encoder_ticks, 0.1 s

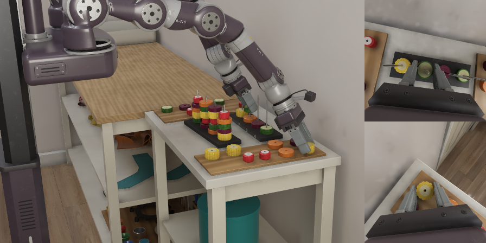R joints 0 99 -10 51 -53 25 -92, 660 -264 26, 37 -33 -87, -67 -74 0, 44. L joints -20 78 2 74 -107 11 -55, 613 30 69, 50 1 -87, 1 -100 0, 40. Torso joints 905. Base. Camera -131 -1592 638, 28 90 -33, 95 -31 -4
2048,3177,1940,2630,1447,2329,1004,44,1820,2936,2076,2889,835,2169,1423,40,905,0,0,2048

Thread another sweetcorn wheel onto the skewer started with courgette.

2048,3171,1944,2639,1428,2322,1025,41,1819,2963,2089,2851,814,2171,1444,38,905,0,0,2048
